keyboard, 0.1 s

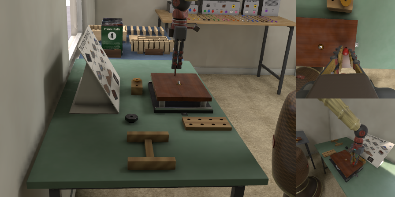R 146 450 1514, -1 100 1, -17 -1 99, 20. Base. Camera 577, 2 38 92, 100 -4 0

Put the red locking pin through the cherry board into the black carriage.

> f5 x10
